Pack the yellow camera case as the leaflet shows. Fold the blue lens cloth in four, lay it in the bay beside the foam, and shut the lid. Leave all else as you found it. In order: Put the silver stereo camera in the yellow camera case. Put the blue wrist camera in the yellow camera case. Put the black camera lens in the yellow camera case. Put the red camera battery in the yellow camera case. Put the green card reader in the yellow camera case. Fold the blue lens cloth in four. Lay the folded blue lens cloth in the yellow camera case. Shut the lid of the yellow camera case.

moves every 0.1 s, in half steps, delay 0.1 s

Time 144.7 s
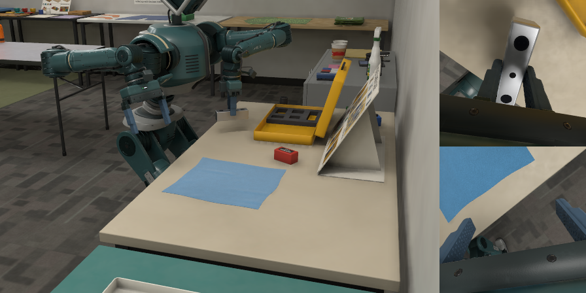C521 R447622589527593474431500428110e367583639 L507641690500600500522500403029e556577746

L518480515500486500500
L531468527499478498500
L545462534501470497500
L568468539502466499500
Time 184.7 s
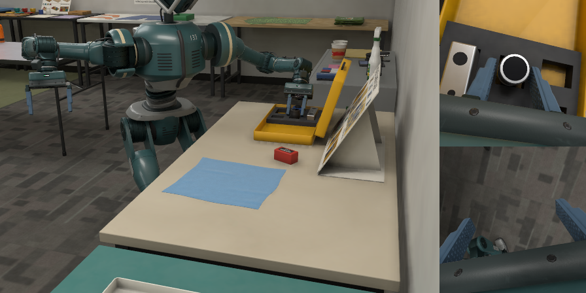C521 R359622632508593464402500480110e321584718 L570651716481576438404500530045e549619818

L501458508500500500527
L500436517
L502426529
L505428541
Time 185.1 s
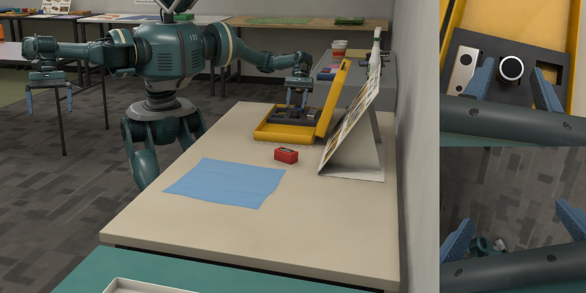C521 R359622632508593464402500480110e321584718 L570642719481576438404500529054e549618818

L503442542
L502460533
L501478521
L501492508
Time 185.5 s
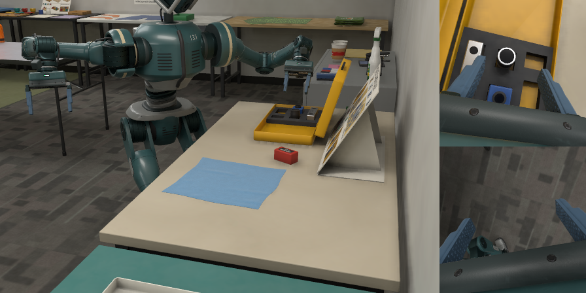C521 R359622632508593463402500480110e321584718 L571629727481576438404500529072e547620819

hold
hold
B501500503
B503500512
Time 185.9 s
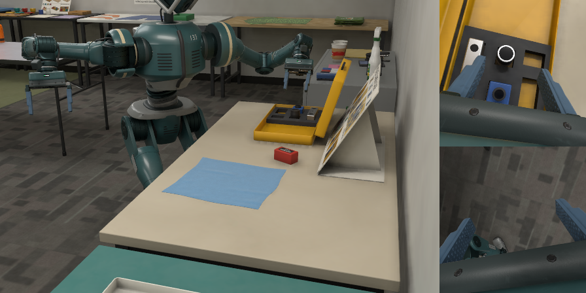C521 R359622632508593464402500480110e321584718 L571628728481576438404500529072e547620820

B506499526
B508499539
B511498551
B513498560
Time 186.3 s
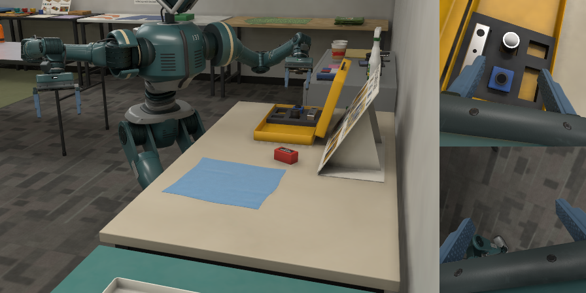C521 R371623622511593464404500471110e325584707 L573628737486576437402500521072e542620825

B515498567
B516499572
B517499575
B517498575
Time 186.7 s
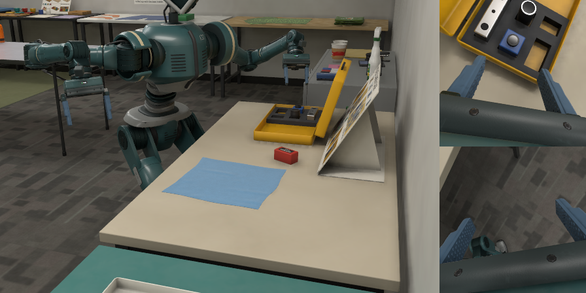C521 R402623604518593467412500452110e338584679 L576628758500576435400500500072e528620837

B516498571
B515499566
B513499558
B510499548
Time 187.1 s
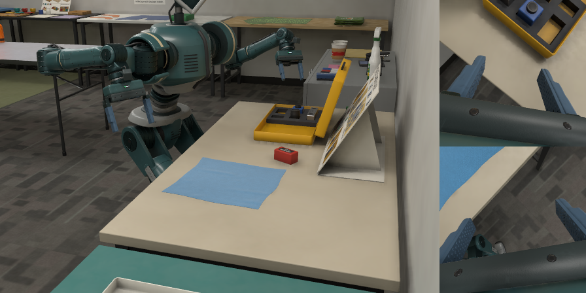C521 R437623592524593472424500435110e359584651 L574628780513576437402500479072e511620847

B508499536
B505499524
hold
hold
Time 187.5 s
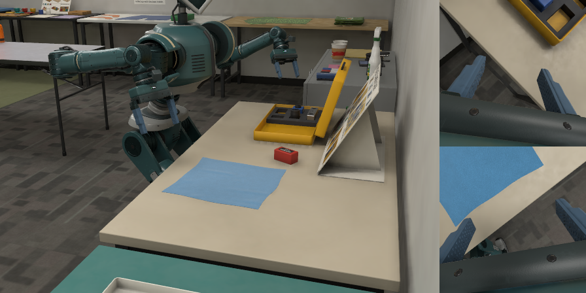C521 R453623590527593474431500427110e373584638 L572629789519576438405500469072e500620851

hold
hold
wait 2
E494500
E471500
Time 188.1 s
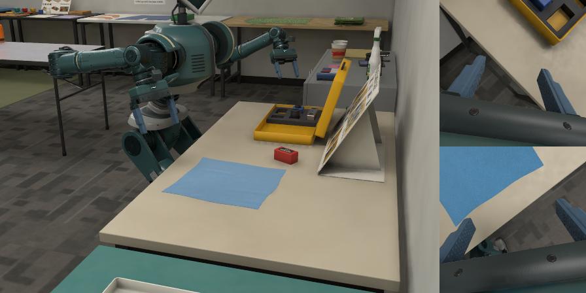C521 R453622590527593474431500428110e373584638 L572628789519576438405500470072e500620851

E438500
E407500
E391500
E395500
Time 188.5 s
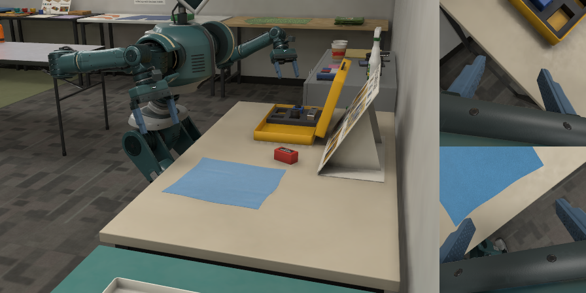C521 R453622590527593474431500428110e373584638 L572628789519576438405500470072e500620851

E419500
hold
hold
hold
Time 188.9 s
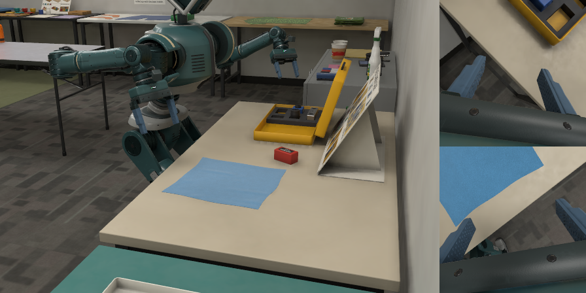C521 R453622590527593474431500428110e373584638 L572628789519576438405500470072e500620851

hold
hold
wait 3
L501500497
L504502494498502501500
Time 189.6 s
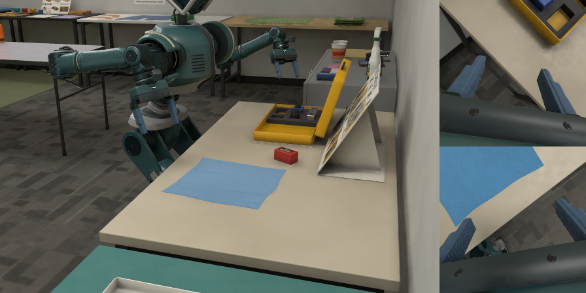C521 R453622590527593474431500428110e373584638 L572628789519576438405500470072e500620851

L506502489496504501500e511506496
L509502484494504500500e514512492
L510504481492506501500e518514491
L512504476493508503500e525510492
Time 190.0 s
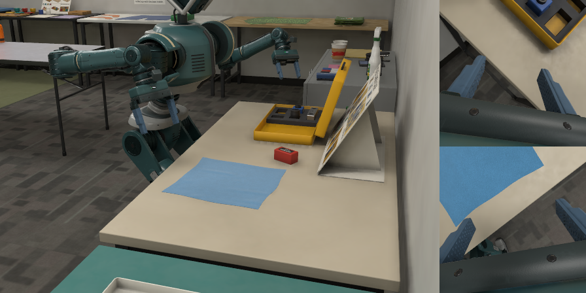C521 R453623590527593474431500428110e373584638 L573629786517574435404498472072e502621850

L516504470492510501500e531508490
L519504465490510502500e534510487
L518504463490512502500e537510486
L519502460490512502500e539508485
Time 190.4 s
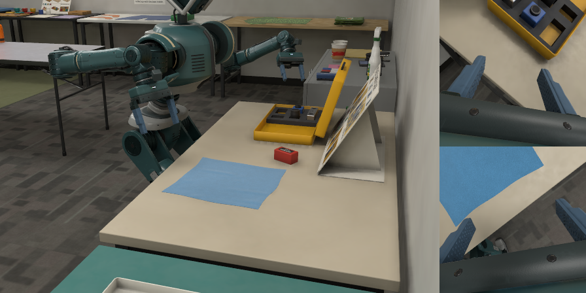C521 R453622590527593474431500428110e373584638 L577630779511570429402495480072e509623848

L522502457490512502500e543506483
L523502455492514501500e547502482
L524502456492514501500e550500479
L525500458494512502500e548496479
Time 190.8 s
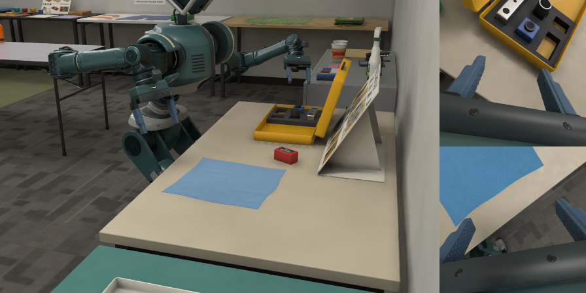C521 R453622590527593474431500428110e373584638 L582630770502565424401492491072e518624844

L525500458496512501500e549490481
L527498459497512499500e547486482
L529498465497510499500e545482483
L530498471500510500500e543478483
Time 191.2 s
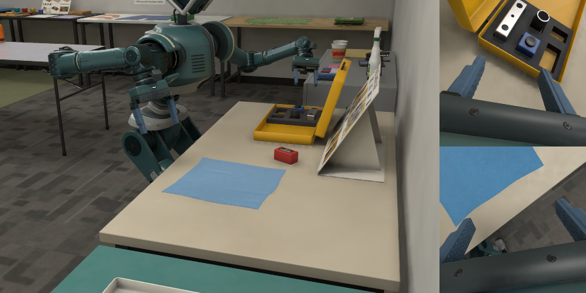C521 R453622590527593474431500428110e373584638 L587630761494563423400492501072e529622840

L529498476502508499500e539474485
L531498481503506497500e536468488
L534500489503504497500e531468490
L535498495506502498500e529468491
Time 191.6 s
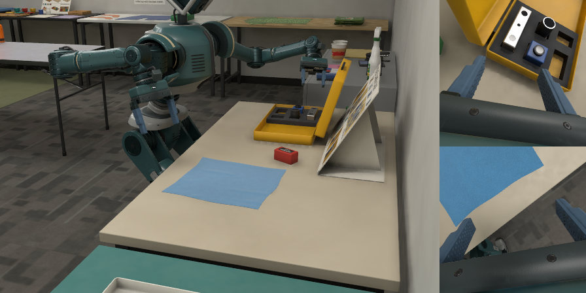C521 R453623590527593474431500428110e373584638 L594630756490564424401492507072e538616836

L535498502507500497500e523468493
L535496508507498495500e518464497
L535496514505496496500e515466499
L536496520505496496500e513466499
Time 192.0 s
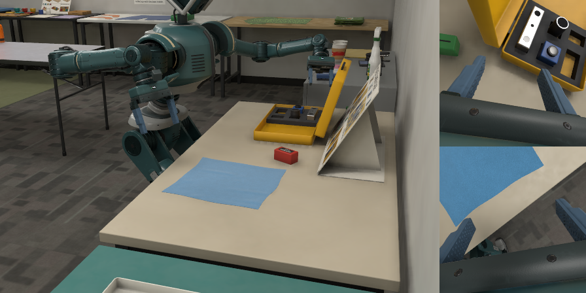C521 R453622590527593474431500428110e373584638 L603629757492568428400495506072e544607834

L534496521507494495500e511468500
L533496524507494495500e507470502
L530496527505494496500e505472502
L528494528505494496500e500476504
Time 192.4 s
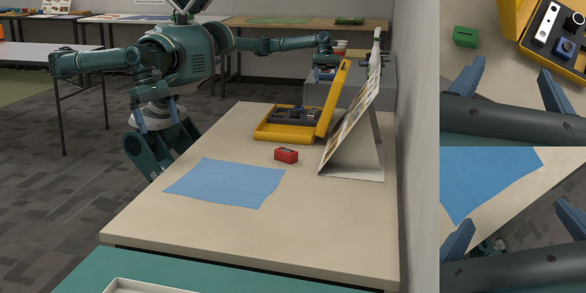C521 R453622590527593474431500428110e373584638 L610628762496572430400497502072e546601835

L523494527506494498500e501482502
L520496524504494499500e501484502
L517498521503494497500e500482504
L514498518
